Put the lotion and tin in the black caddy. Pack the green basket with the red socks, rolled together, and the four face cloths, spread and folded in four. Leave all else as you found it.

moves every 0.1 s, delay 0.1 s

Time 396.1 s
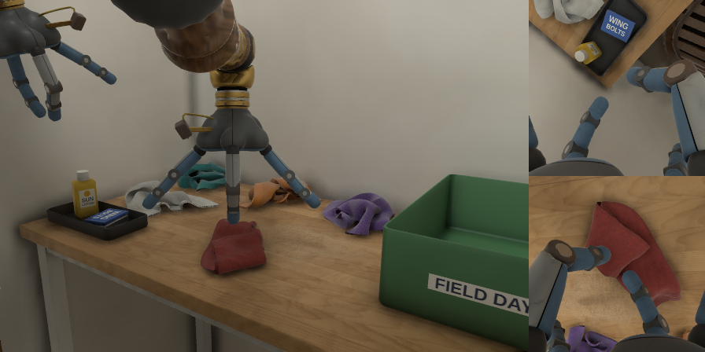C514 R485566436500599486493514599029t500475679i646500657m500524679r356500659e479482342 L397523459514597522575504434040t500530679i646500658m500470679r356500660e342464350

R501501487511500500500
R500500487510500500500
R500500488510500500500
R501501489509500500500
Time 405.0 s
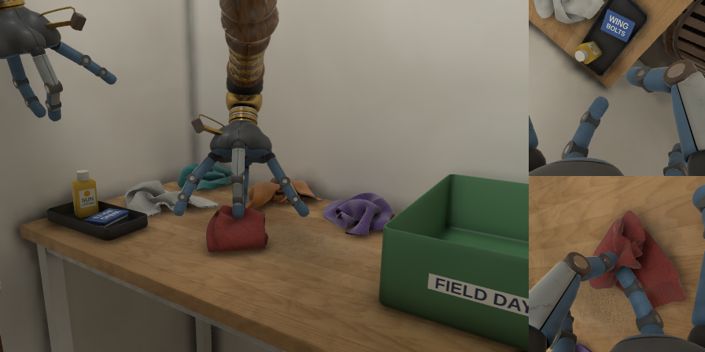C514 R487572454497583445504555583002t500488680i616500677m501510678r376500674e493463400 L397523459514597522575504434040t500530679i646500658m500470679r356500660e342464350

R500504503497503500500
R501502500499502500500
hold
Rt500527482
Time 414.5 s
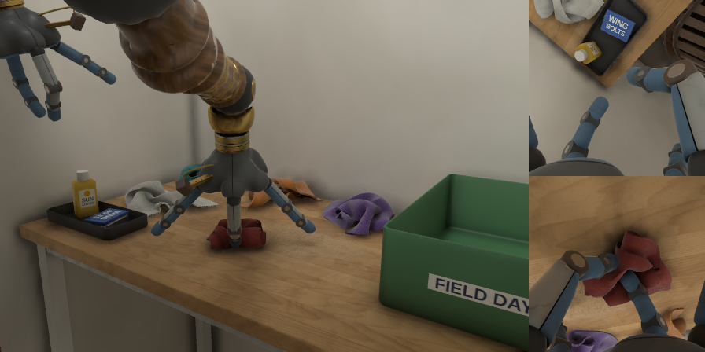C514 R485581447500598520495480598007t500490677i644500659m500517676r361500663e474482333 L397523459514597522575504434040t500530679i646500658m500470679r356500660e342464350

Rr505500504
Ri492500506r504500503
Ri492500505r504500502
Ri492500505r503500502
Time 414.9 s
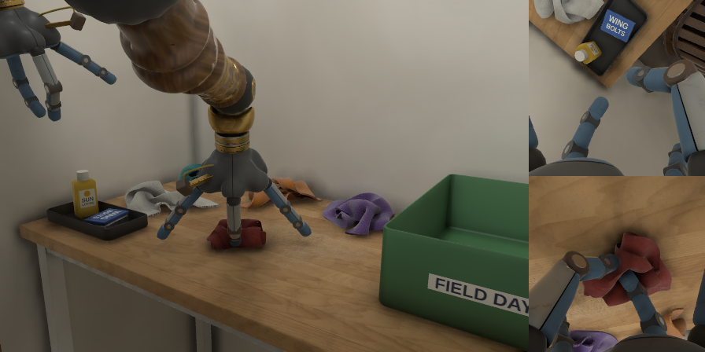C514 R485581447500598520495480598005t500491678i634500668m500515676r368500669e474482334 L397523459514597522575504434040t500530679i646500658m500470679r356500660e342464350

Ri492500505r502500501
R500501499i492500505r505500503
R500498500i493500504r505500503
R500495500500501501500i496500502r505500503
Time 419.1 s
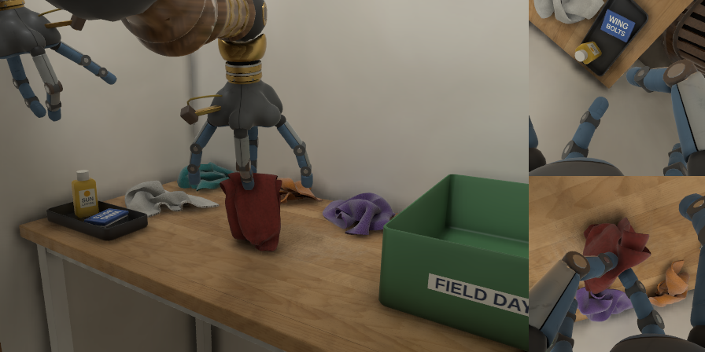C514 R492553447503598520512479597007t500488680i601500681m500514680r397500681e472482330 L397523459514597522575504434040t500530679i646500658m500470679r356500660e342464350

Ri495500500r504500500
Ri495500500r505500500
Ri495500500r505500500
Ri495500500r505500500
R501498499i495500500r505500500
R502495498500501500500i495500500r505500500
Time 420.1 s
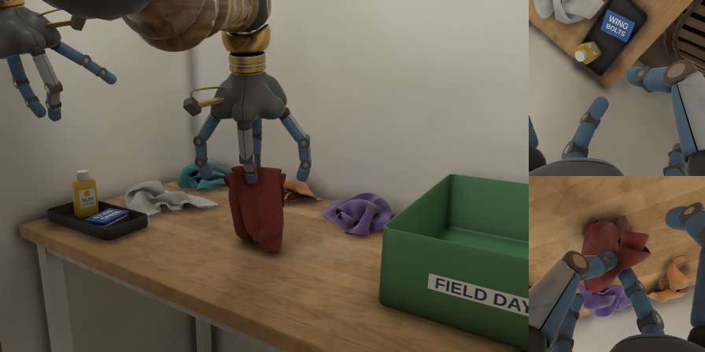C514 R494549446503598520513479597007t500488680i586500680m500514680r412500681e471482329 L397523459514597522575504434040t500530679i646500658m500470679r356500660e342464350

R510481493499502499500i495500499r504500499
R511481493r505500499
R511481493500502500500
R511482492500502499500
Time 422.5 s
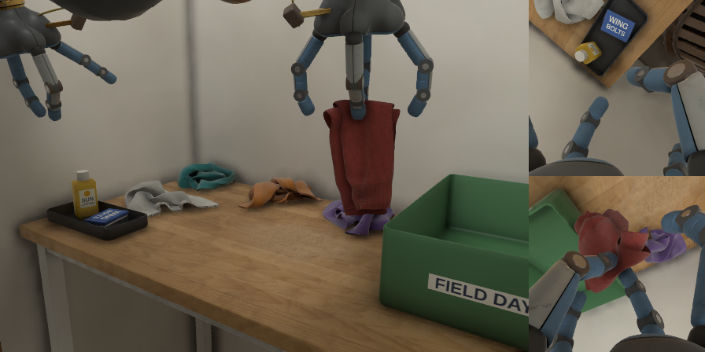C514 R537518422509598518532480593007t500488680i580500679m501514680r420500679e472482330 L397523459514597522575504434040t500530679i646500658m500470679r356500660e342464350

R519500488500503500500
R519500488500502500500
R520500489500502500500
R520499489500502500500
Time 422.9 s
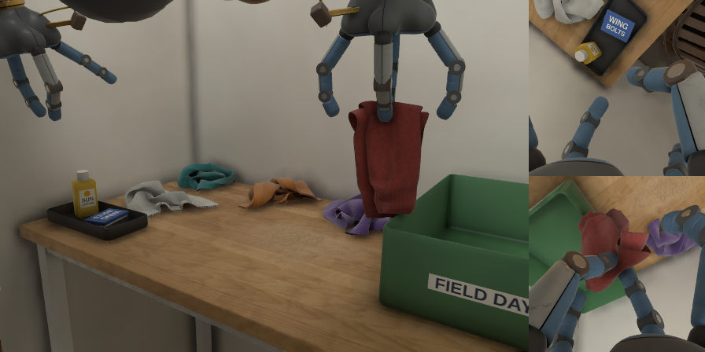C514 R546518417509598518535480591007t500488680i580500679m501514680r420500679e474482331 L397523459514597522575504434040t500530679i646500658m500470679r356500660e342464350

R520499489500502500500
R520500488500502499500
R519500488500502500500
R519500488500502500500
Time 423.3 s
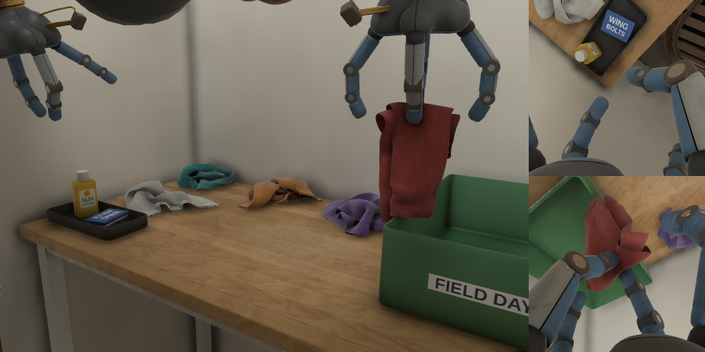C514 R555518413509598518538480590007t500488680i580500679m501514680r420500679e476482333 L397523459514597522575504434040t500530679i646500658m500470679r356500660e342464350

R520499489500503500500
R520499489
R519500488500502500500
R519500488500502500500
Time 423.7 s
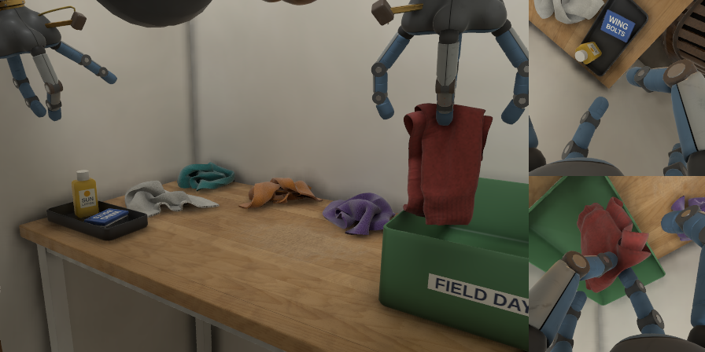C514 R563518409509598518540480589007t500488680i580500679m501514680r420500679e479482335 L397523459514597522575504434040t500530679i646500658m500470679r356500660e342464350

R520499489500502499500
R519499489500502499500
R518500488500503500500
R517499489
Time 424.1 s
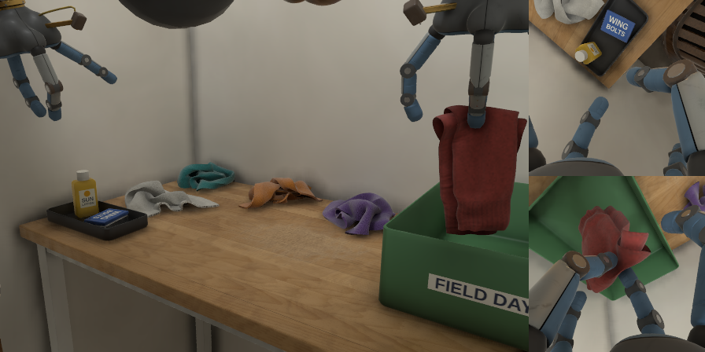C514 R574519403510598518544480588007t500488680i580500679m501514680r420500679e483482337 L397523459514597522575504434040t500530679i646500658m500470679r356500660e342464350

R515499491500502500500
R511500493
R507499495
hold
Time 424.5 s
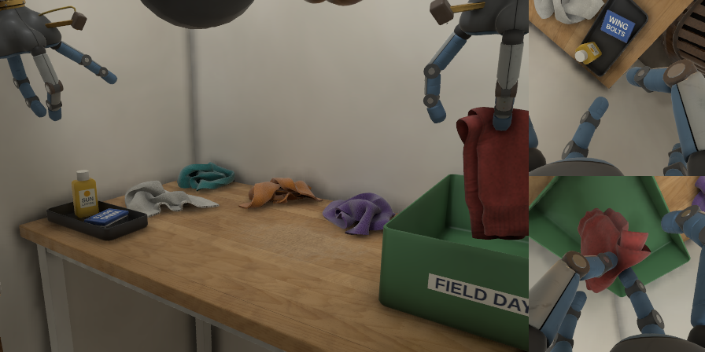C514 R580519400510598518546480587007t500488680i580500679m501514680r420500679e486482339 L397523459514597522575504434040t500530679i646500658m500470679r356500660e342464350

R500499499
hold
hold
hold
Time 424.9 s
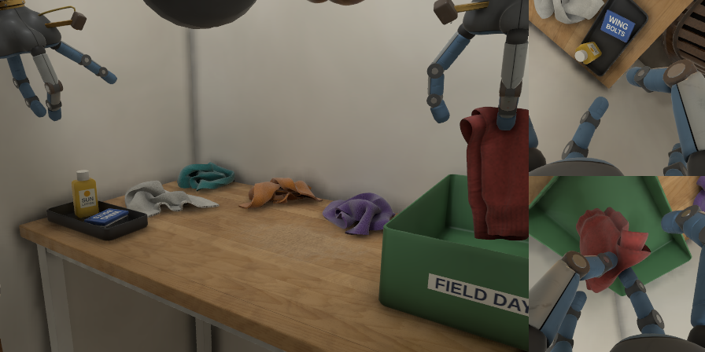C514 R580519400510598518546480587007t500488680i580500679m501514680r420500679e487482340 L397523459514597522575504434040t500530679i646500658m500470679r356500660e342464350

hold
R498499499
hold
hold
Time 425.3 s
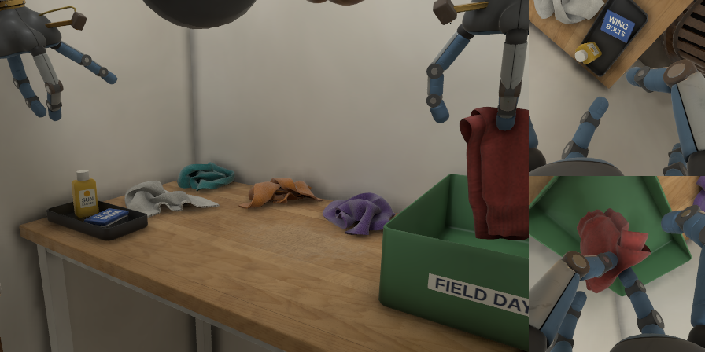C514 R580519400510598518546480587007t500488680i580500679m501514680r420500679e487482339 L397523459514597522575504434040t500530679i646500658m500470679r356500660e342464350

hold
hold
hold
hold
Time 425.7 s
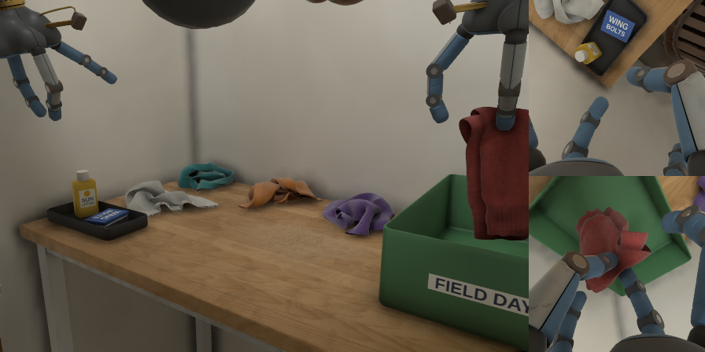C514 R580519400510598518546480587007t500488680i580500679m501514680r420500679e487482339 L397523459514597522575504434040t500530679i646500658m500470679r356500660e342464350

hold
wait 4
R500501501
R502505502500501500500
R503508503500502500500
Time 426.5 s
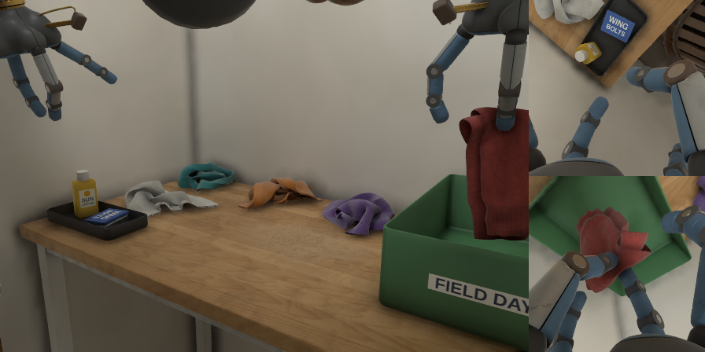C514 R580519400510598518546480587007t500488680i580500679m501514680r420500679e487482340 L397523459514597522575504434040t500530679i646500658m500470679r356500660e342464350

R504511504
R505513505500501500500
R506514506500502500500
R506515506500503500500
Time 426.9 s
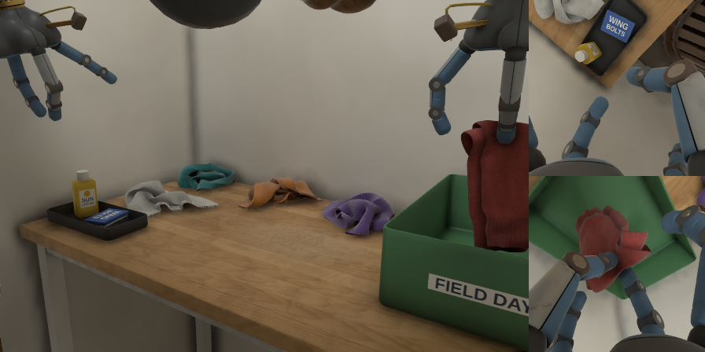C514 R583524402510598517548480586007t500488680i580500679m501514680r420500679e488482341 L397523459514597522575504434040t500530679i646500658m500470679r356500660e342464350

R505515506499502500500
R506514506499502500500
R506514506500502500500
R506515506500502500500
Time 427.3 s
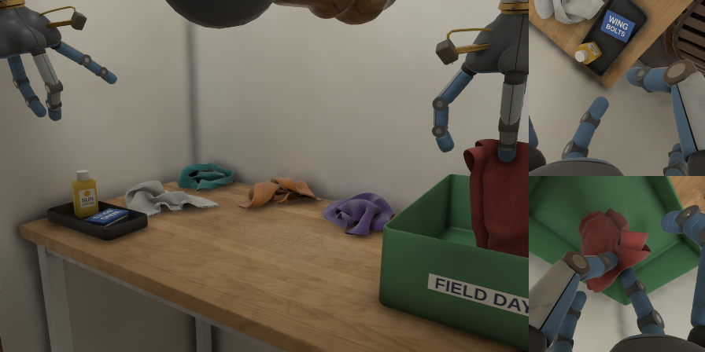C514 R586531405510598515551482584007t500488680i580500679m501514680r420500679e491482343 L397523459514597522575504434040t500530679i646500658m500470679r356500660e342464350

R505515506500502500500
R506514506500502500500
R505515505499502500500
R504516504
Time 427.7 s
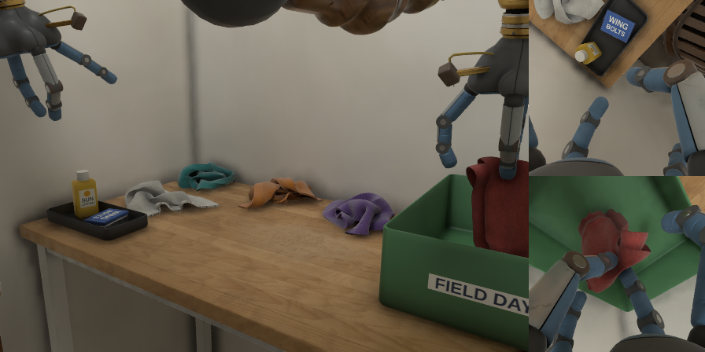C514 R589539408509598515554483582007t500488680i580500679m501514680r420500679e493482345 L397523459514597522575504434040t500530679i646500658m500470679r356500660e342464350

R502516502499501500500
R501516501
R500516500499500501500
R498515497498500501500
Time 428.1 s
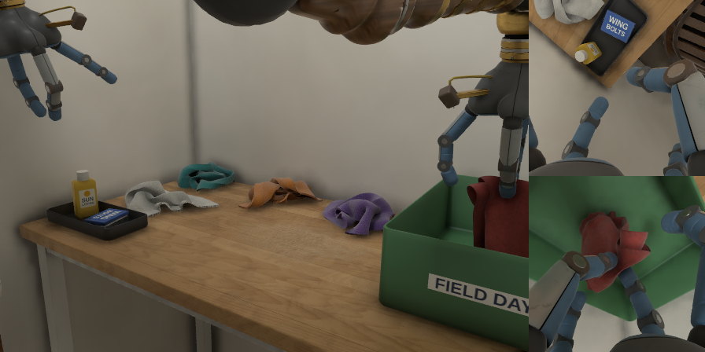C514 R590547410509599513555484582007t500488680i580500679m501514680r420500679e495481346 L397523459514597522575504434040t500530679i646500658m500470679r356500660e342464350

R496514494497500501500
R494513491496500502500
R493511490496500503500
R491510489495500504500
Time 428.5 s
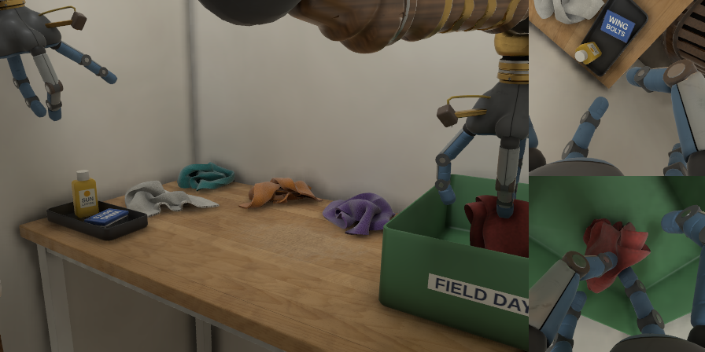C514 R589554407506599508555490583007t500488680i580500679m501514680r420500679e496481347 L397523459514597522575504434040t500530679i646500658m500470679r356500660e342464350

R491510488495500504500
R491510487495500503500
R491510487494500503500
R491508488494500504500
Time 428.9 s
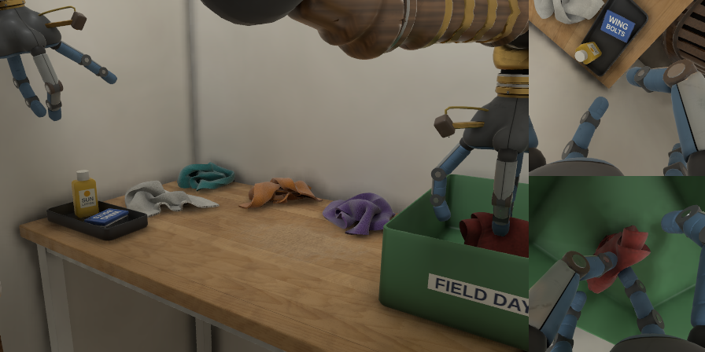C514 R585559402501600501556499583007t500488680i580500679m501514680r420500679e496481347 L397523459514597522575504434040t500530679i646500658m500470679r356500660e342464350

R492507489494500504500
R493506489494501504500
R493505490493500504500
R493505490493500505500
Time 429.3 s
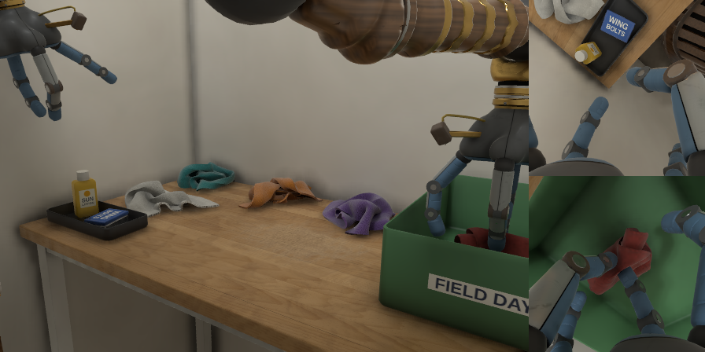C514 R582562397495600493556508583007t500488680i580500679m501514680r420500679e497481348 L397523459514597522575504434040t500530679i646500658m500470679r356500660e342464350

R493505490493500505500
R493504490493500505500
R493504491493500505500
R493504491493500504500
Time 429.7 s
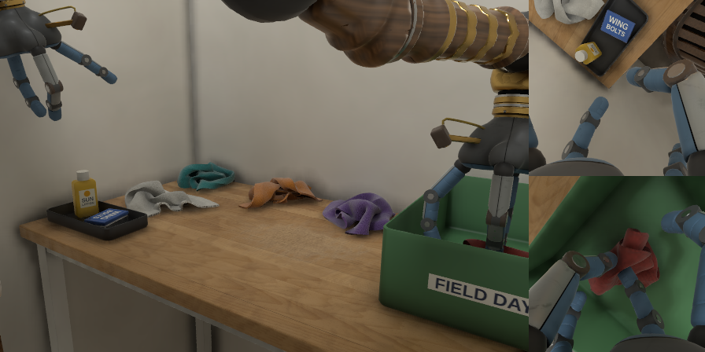C514 R579565392487597481554523581007t500488680i580500679m501514680r420500679e500480350 L397523459514597522575504434040t500530679i646500658m500470679r356500660e342464350

R494503491494500503500
R495502493496500503500
R497501495497500502500
R498500497498500501500
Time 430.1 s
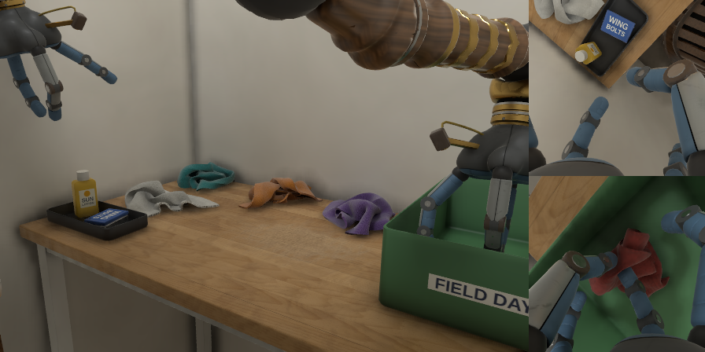C514 R576567388482595473553532578006t500488680i580500679m501514680r420500679e503479352 L397523459514597522575504434040t500530679i646500658m500470679r356500660e342464350

hold
R499499500
hold
hold
R500499501499500501500
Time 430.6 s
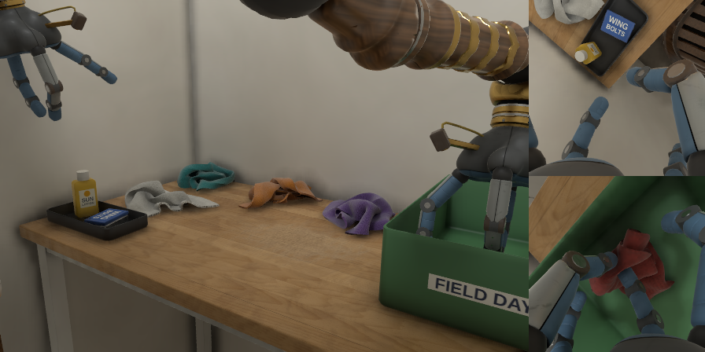C514 R576567388481594471553534578006t500488680i580500679m501514680r420500679e503479353 L397523459514597522575504434040t500530679i646500658m500470679r356500660e342464350

R501499502498500501500
R502499503497500502500
R502498504497500503500
R503497506496500503500e517495509
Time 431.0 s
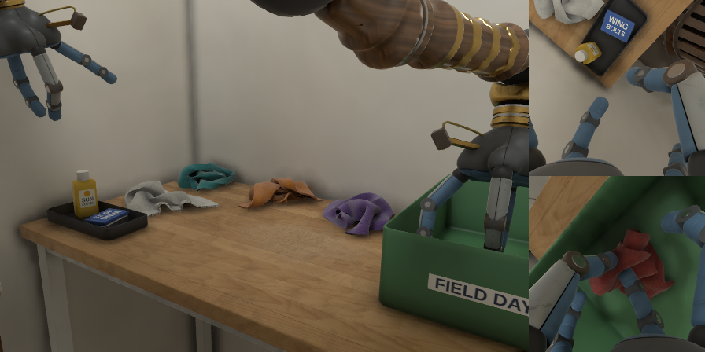C514 R576567388479593469552538577006t500488680i580500679m501514680r420500679e506478355 L397523459514597522575504434040t500530679i646500658m500470679r356500660e342464350

R503498506495500503500
R505499506496500502500
R505500508497500502500
R506502509497500502500
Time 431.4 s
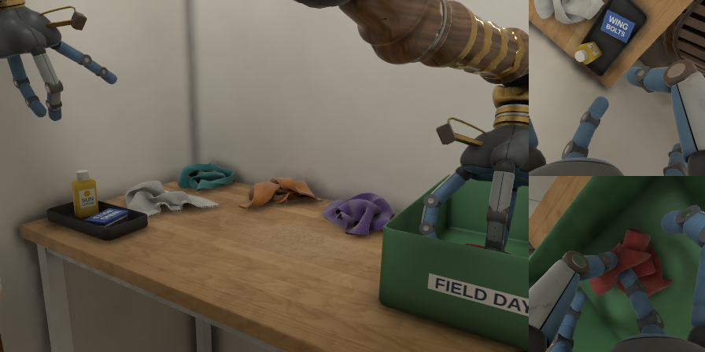C514 R578566391476590463550544574006t500488680i580500679m501514680r420500679e513476360 L397523459514597522575504434040t500530679i646500658m500470679r356500660e342464350

R507502510498500501500
R507503510499500501500
R506503510499500501500
R506503510
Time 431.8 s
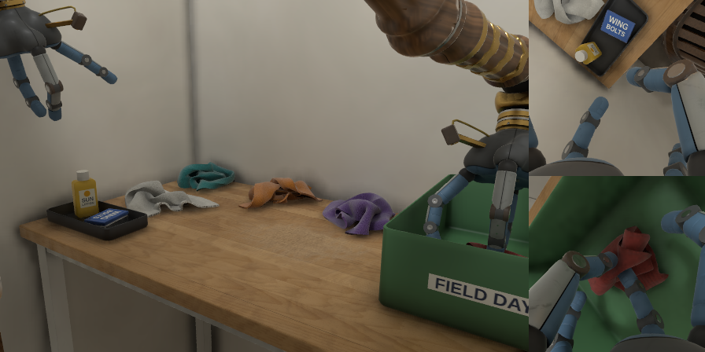C514 R581568396473587459549549572006t500488680i580500679m501514680r420500679e521471366 L397523459514597522575504434040t500530679i646500658m500470679r356500660e342464350

R506504510
R506505509
R505505509
R505506509501500499500
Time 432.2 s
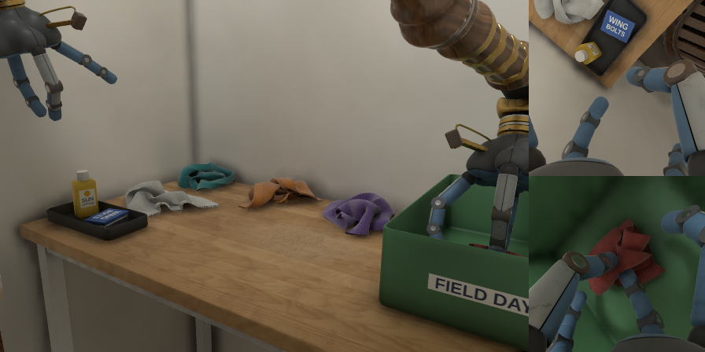C514 R584570400472587458548550572006t500488680i580500679m501514680r420500679e528467372 L397523459514597522575504434040t500530679i646500658m500470679r356500660e342464350

R505506509
R504506507502500499500
R504506505
R503505504
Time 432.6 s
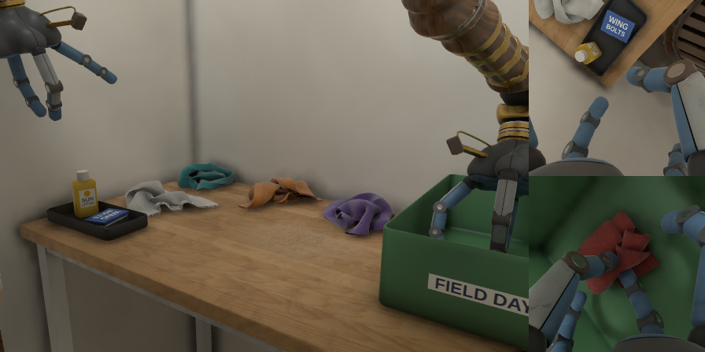C514 R587573404473587459549549572006t500488680i580500679m501514680r420500679e533462377 L397523459514597522575504434040t500530679i646500658m500470679r356500660e342464350

R501503503501500499500
hold
R499499499501500499500
hold
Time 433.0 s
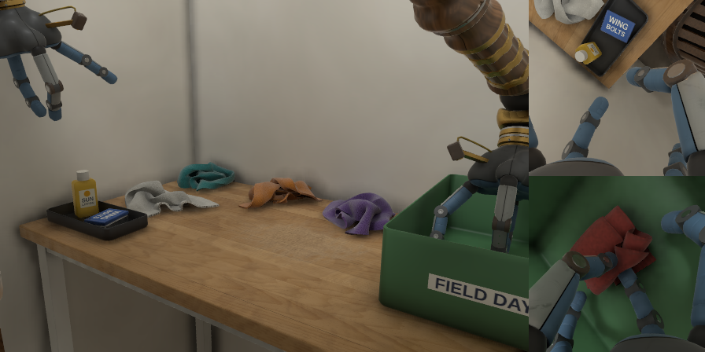C514 R588575406473588460549548573006t500488680i580500679m501514680r420500679e535460379 L397523459514597522575504434040t500530679i646500658m500470679r356500660e342464350

hold
hold
hold
hold
R499501499
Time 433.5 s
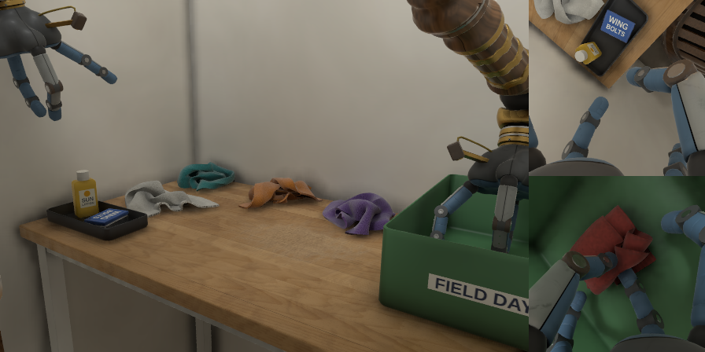C514 R588575405474588461549547573006t500488680i580500679m501514680r420500679e535460378 L397523459514597522575504434040t500530679i646500658m500470679r356500660e342464350

R498503498
R498505498499500501500
R497506497
R496505495
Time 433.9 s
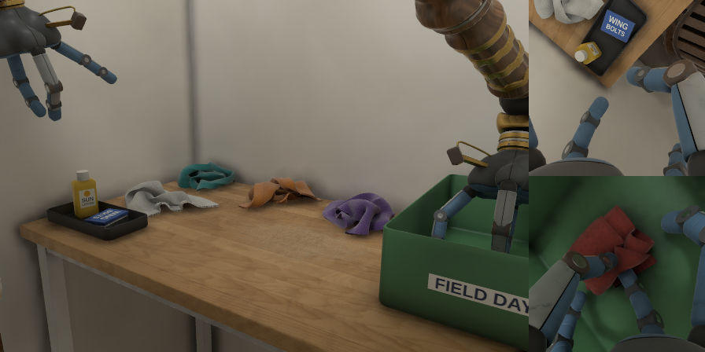C514 R588577405473588460549548573006t500488680i580500679m501514680r420500679e537458380 L397523459514597522575504434040t500530679i646500658m500470679r356500660e342464350

R494504492499500500500
R493502490
R492500489
R491500489
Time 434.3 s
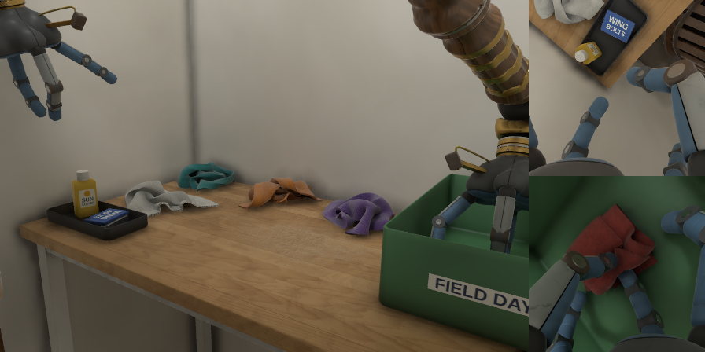C514 R586579402473587459549549572006t500488680i580500679m501514680r420500679e536460379 L397523459514597522575504434040t500530679i646500658m500470679r356500660e342464350

R491500489
R492501489
R492501489499500501500
R492500490
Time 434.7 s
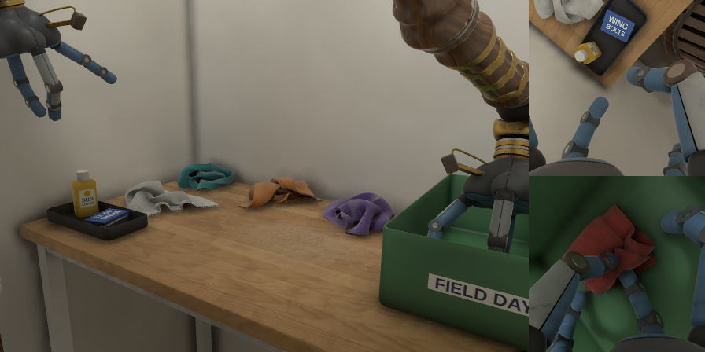C514 R583579398473587459549549572006t500488680i580500679m501514680r420500679e529466373 L397523459514597522575504434040t500530679i646500658m500470679r356500660e342464350

R493500491
R494500492
R496500494
hold
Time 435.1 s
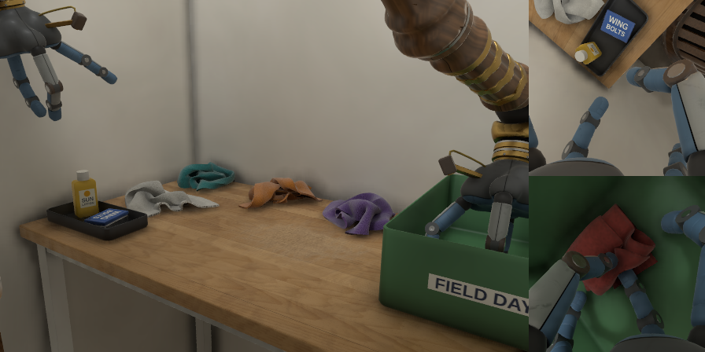C514 R580579395472587459549550572006t500488680i580500679m501514680r420500679e526468370 L397523459514597522575504434040t500530679i646500658m500470679r356500660e342464350

hold
hold
hold
hold
Rt500497499m499506500
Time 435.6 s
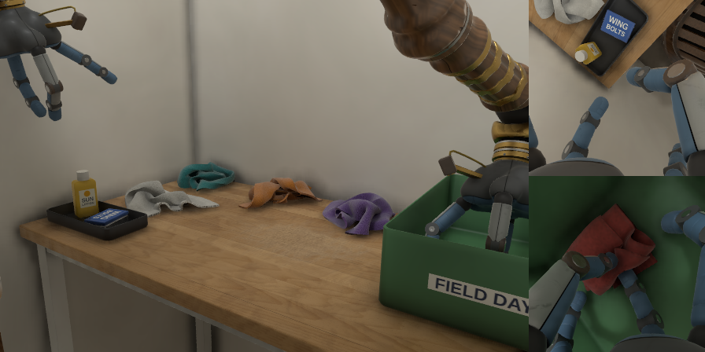C514 R580579394472587458549550572006t500488680i580500679m501514680r420500679e525469369 L397523459514597522575504434040t500530679i646500658m500470679r356500660e342464350

Rt500492500
Rt500493500m500506501
Rm500506500
Rm500506500
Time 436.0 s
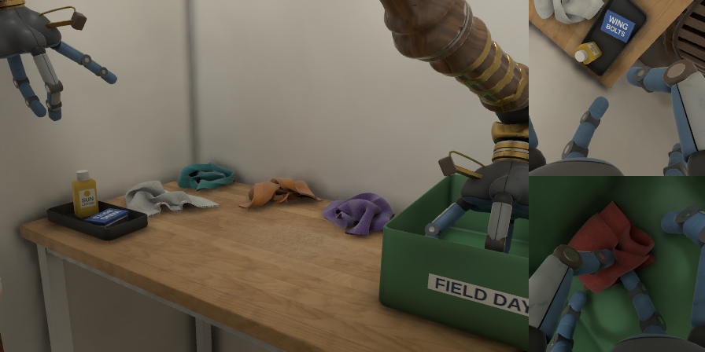C514 R580579394472587458549550572019t500482679i580500679m500520681r420500679e525469369 L397523459514597522575504434040t500530679i646500658m500470679r356500660e342464350

Rm500506500
Rm500506500
Rm500506500
Rm500506500
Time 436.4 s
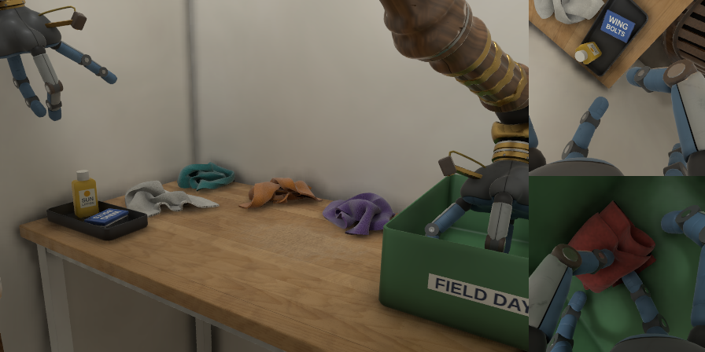C514 R580579394472587458549550572024t500481679i580500679m500525679r420500679e525469369 L397523459514597522575504434040t500530679i646500658m500470679r356500660e342464350

Rm500506500
Rm500506500
hold
Rt500499500
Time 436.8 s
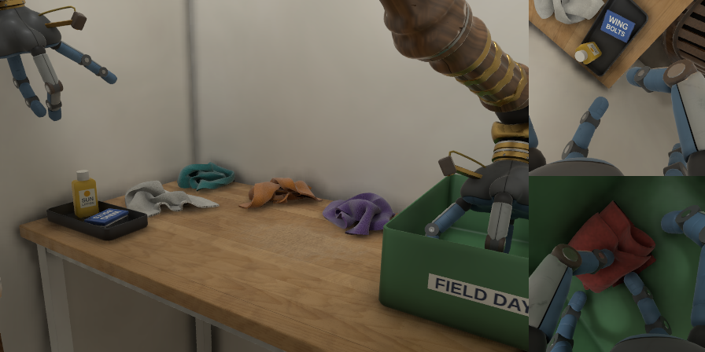C514 R580579394472587458549550572027t500481679i580500679m500528678r420500679e525469369 L397523459514597522575504434040t500530679i646500658m500470679r356500660e342464350

R500497501
R501494503
R503491505
R504488507501500499500
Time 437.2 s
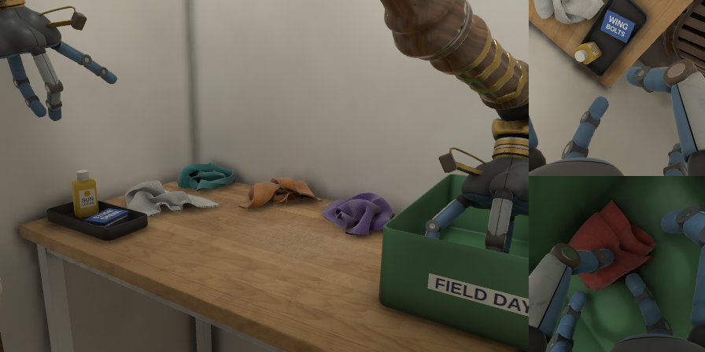C514 R581578395472587458549550572031t500481679i580500679m500531678r420500679e525469369 L397523459514597522575504434040t500530679i646500658m500470679r356500660e342464350

R505485508502500498500
R505484507504500498500
R504483507505500497500
R503482506506500496500
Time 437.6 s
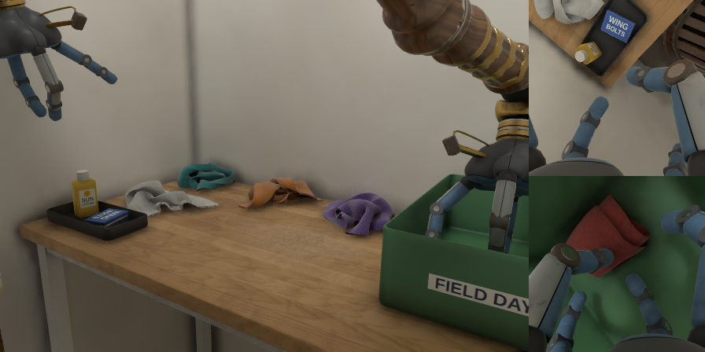C514 R583572398474589462550546573032t500480679i580500679m500532678r420500679e523470368 L397523459514597522575504434040t500530679i646500658m500470679r356500660e342464350

R501482504506500496500
R500482502506500496500
R499481500507500495500
R498481498507500495500
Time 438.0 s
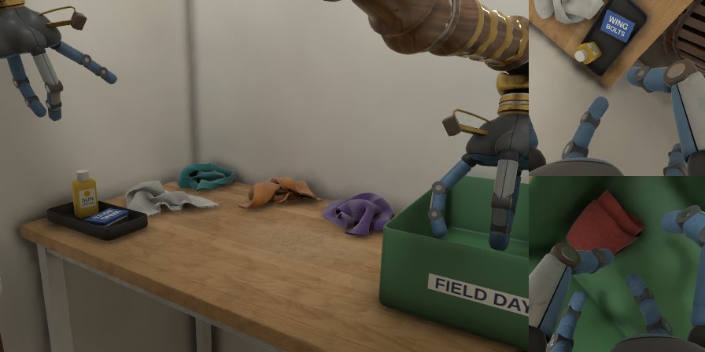C514 R585563401481594471553534578032t500480679i580500679m500532678r420500679e516474363 L397523459514597522575504434040t500530679i646500658m500470679r356500660e342464350

R496481498507500496500
R496481499507500496500
R495481499506500496500
R493482499505500496500
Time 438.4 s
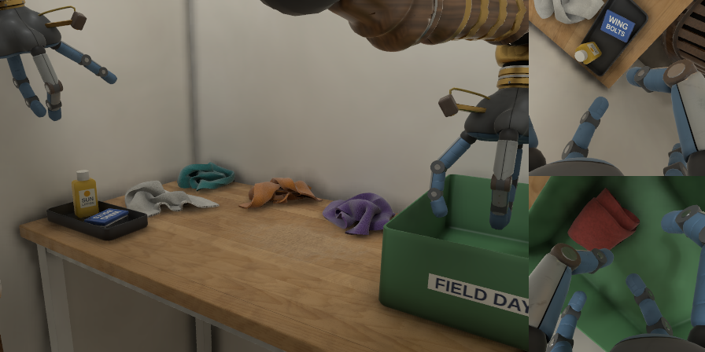C514 R584555401488598482555521581032t500480679i580500679m500532678r420500679e507478355 L397523459514597522575504434040t500530679i646500658m500470679r356500660e342464350

R492482499505500497500
R491482499505500497500
R491484499504500497500
R492486499504500498500
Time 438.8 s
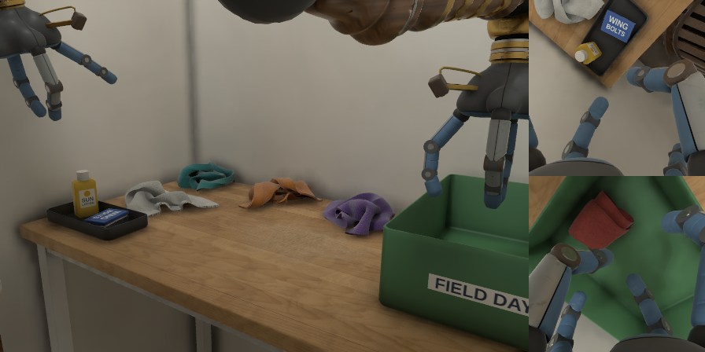C514 R580547401494599490556512582032t500480679i580500679m500532678r420500679e500480350 L397523459514597522575504434040t500530679i646500658m500470679r356500660e342464350

R494489499503500499500
R496492499502500499500
R497496500
hold
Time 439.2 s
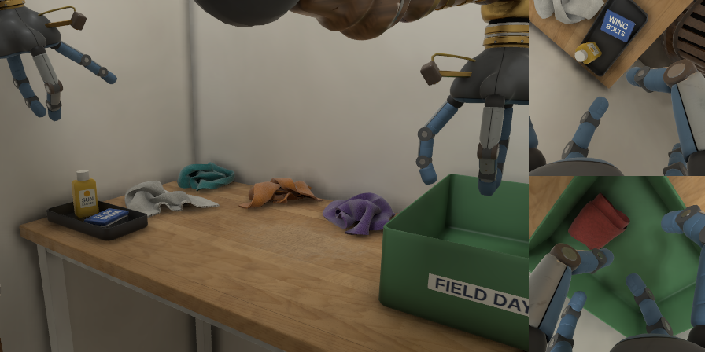C514 R578542401496600494556507583032t500480679i580500679m500532678r420500679e495481347 L397523459514597522575504434040t500530679i646500658m500470679r356500660e342464350

hold
hold
R494499503500498500500t500497500i558500485m500496500r442500485
R488498508501496499500i566500478r434500479
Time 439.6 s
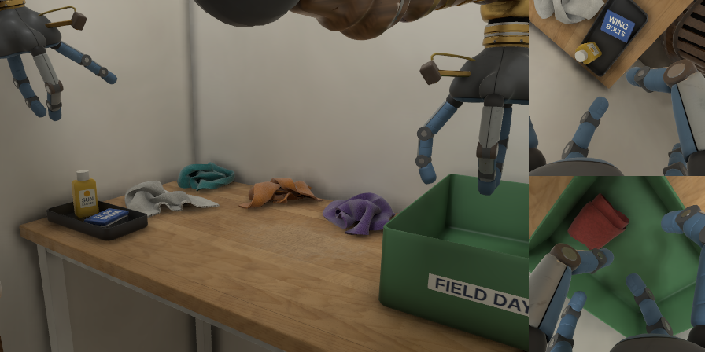C514 R578542401496600494555507583032t500480679i583500679m500532679r417500679e495481347 L397523459514597522575504434040t500530679i646500658m500470679r356500660e342464350

R482497512502493499500m500496500
R478497516502491499500i518500487m500496500
R474497519502490498500m500496500
R471497521502488498500m500495500
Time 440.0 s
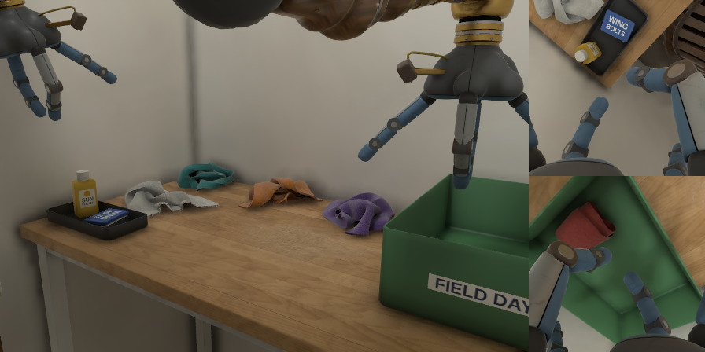C514 R570541408499600496545504589029t500477679i645500658m500527679r355500658e492482345 L397523459514597522575504434040t500530679i646500658m500470679r356500660e342464350

R470496522502488499500t500503498i499500501m500496498r501500501
R470496521502488499500t500499500i501500500m500498500r499500500
R471496522503488499500t500499501
R471497522503488499500
